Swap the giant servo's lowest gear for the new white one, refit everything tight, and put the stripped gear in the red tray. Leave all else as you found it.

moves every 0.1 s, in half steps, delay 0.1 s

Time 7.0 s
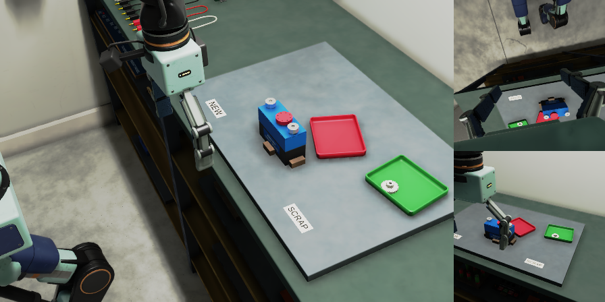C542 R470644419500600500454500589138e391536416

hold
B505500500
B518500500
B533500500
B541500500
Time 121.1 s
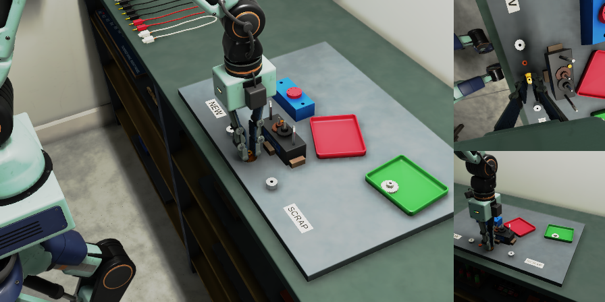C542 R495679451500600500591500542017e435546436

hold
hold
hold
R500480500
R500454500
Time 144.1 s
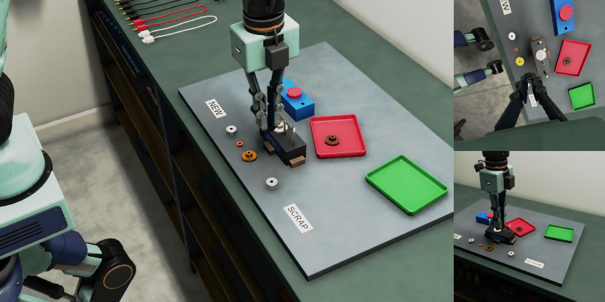C542 R505655447500600500591500542010e429543432

R538516544
R520526523
R507518507
hold
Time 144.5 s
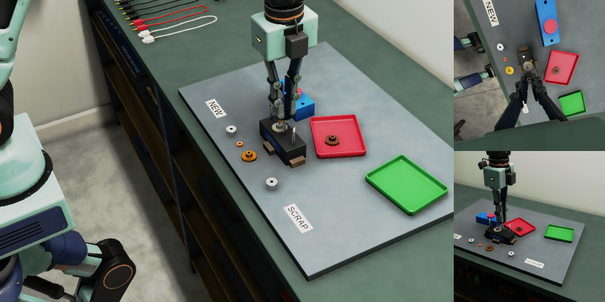C542 R512658455499600500591501542010e437548436

hold
hold
hold
R499502499
R499504499
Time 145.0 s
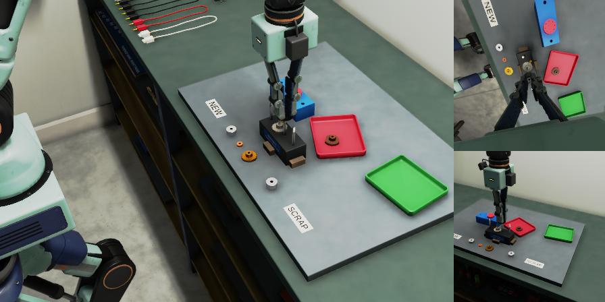C542 R512659455500600500591500542010e437548436

R500508500
R500510500
R500512500
R500510500
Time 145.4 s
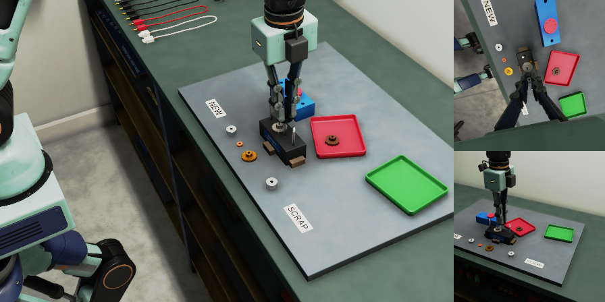C542 R512660455500600500591500542010e438548437

R500510500
R500510500
R500510500
R501508501
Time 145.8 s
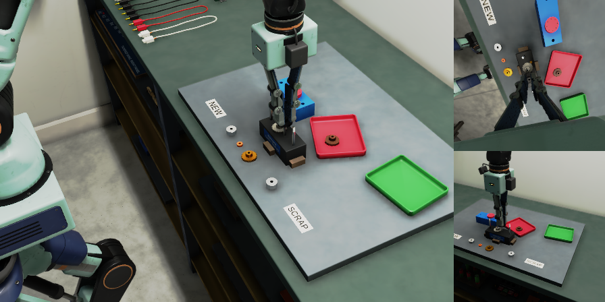C542 R512663455500600500591500542010e439549437

R500510500
R500510500
R500510500
R500510500
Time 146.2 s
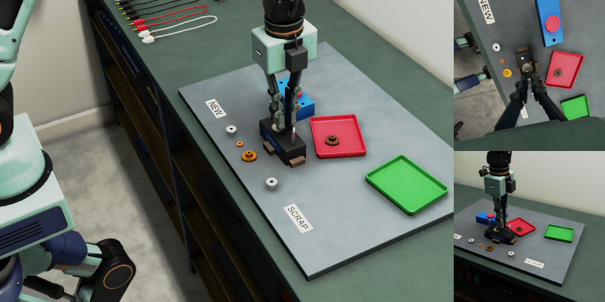C542 R512665455500600500591500542010e440549437

R500510500
R500510500
R500510500
R500510500
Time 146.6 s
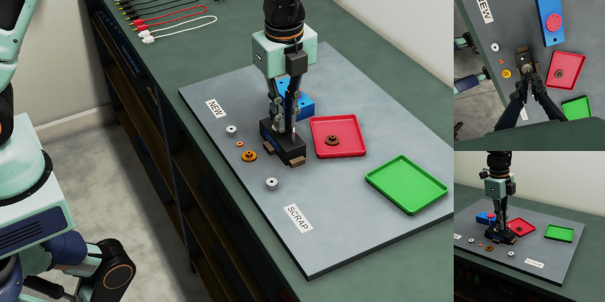C542 R512667455500600500591500542010e440550437

R500510500
R500508500
hold
hold
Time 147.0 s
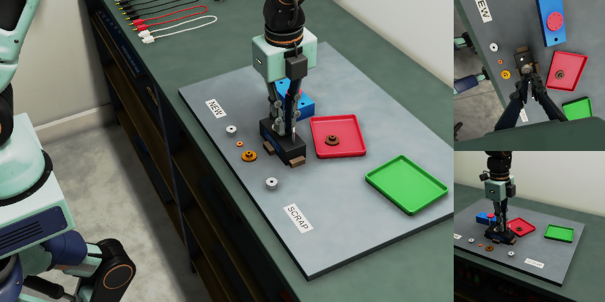C542 R512668455500600500591500542010e441550438

R500500500
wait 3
R500500500500500500510
hold
hold
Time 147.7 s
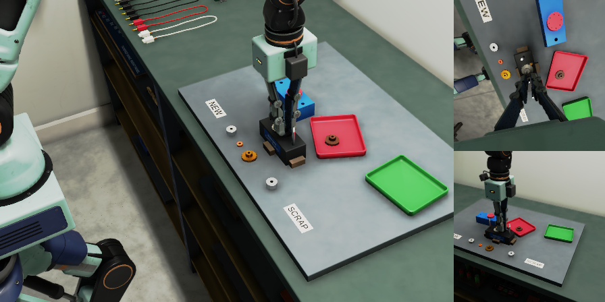C542 R512668455500600500591500542012e441550438

hold
R500494500
R500478500
R492460497
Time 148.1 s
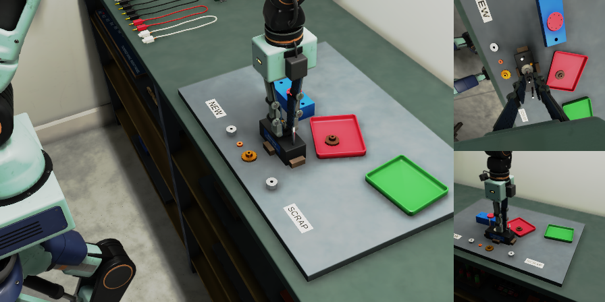C542 R512668455500600500591500542021e441550438

R472448494
R450458487
R431486482
R428520482
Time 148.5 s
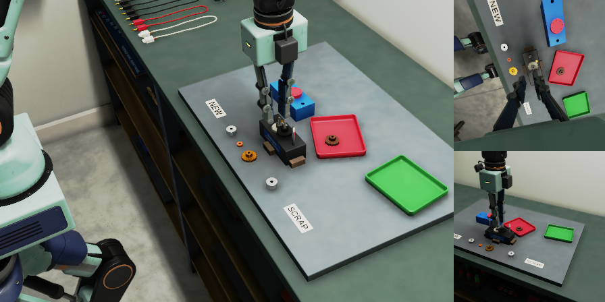C542 R507659454500600500591500542021e433545435

R449554489
R473570493
R489562497
R497538500
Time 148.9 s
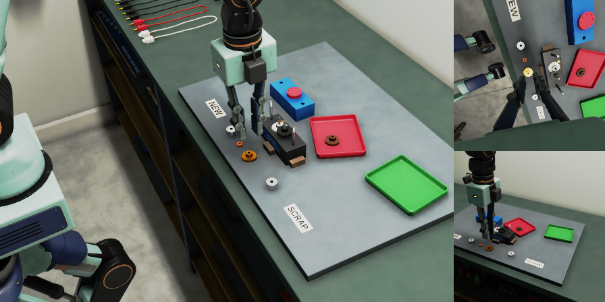C542 R495668451500600500591500542021e429543435

R500518500
hold
hold
R500512500
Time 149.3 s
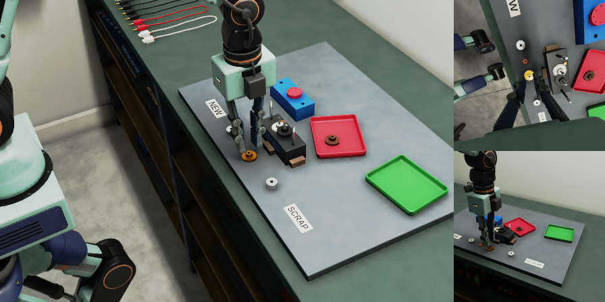C542 R495673451500600500591500542021e432544435

R500526500
R500528500
R500520500
R501510501
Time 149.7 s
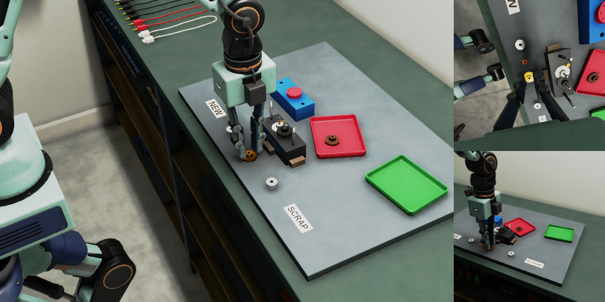C542 R495677451500600500591500542021e434546436

hold
R500500500
R500500500499500499487
hold
